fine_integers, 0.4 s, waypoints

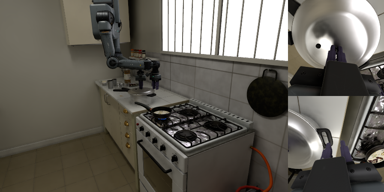R 425 -164 170, 0 0 -100, 74 -67 0, 26. L 289 -41 146, -1 0 -100, 99 -15 0, 8. Base. Camera 381 -1776 607, -4 95 -30, 100 3 -4
42499,-16408,17012,28656,12764,12,2631,28927,-4112,14617,-23763,-20516,81,760,0,0,0

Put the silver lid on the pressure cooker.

41537,-15514,14673,28657,12765,21,2631,28980,-4060,15453,-23749,-20511,88,3960,-19,-9,1
